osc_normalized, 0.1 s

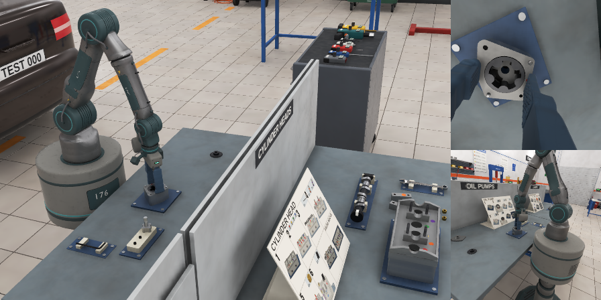R 334 116 67, -12 3 -99, -96 26 13, 63. Base. Camera 1767 -833 1076, -65 60 -46, 70 72 -4

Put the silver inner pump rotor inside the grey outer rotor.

[0.005, -0.004, 0.043, 0.000, 0.000, 0.000, -0.41, 0.000, 0.000, 0.000]
